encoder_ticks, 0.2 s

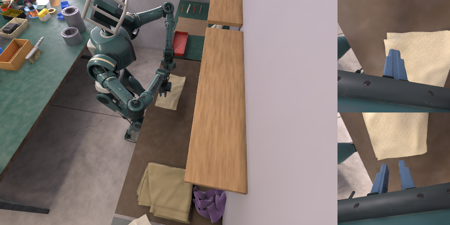R joints 87 42 -96 121 84 -84 -11, 370 -132 902, 0 0 -100, 100 0 0, 22. L joints 99 38 -126 120 80 -60 -33, 356 152 825, 0 0 -100, 90 -44 0, 0. Torso joints 381. Base. Camera 548 -892 1929, -9 52 -85, 98 18 0
3041,2524,953,3420,3004,1090,1923,22,3178,2478,611,3417,2963,1366,1671,0,381,0,0,2048

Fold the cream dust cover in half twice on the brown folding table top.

3044,2525,955,3420,3009,1087,1923,22,3164,2479,608,3414,2946,1372,1608,0,379,0,0,2048
